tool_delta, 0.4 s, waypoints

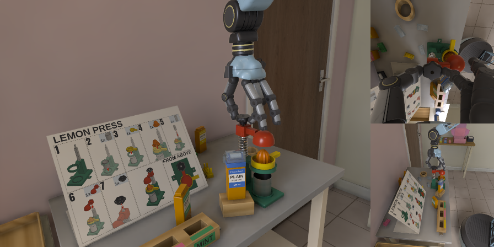R 160 210 707, 0 100 -1, 59 0 -81, 42, tips 0 -34 176, 30 94 176, 0 32 178, -30 94 176. Base. Camera 456, -2 30 95, 100 8 0

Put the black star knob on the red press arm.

R500500498500500470517t500491500i500516492m500508500r500517491
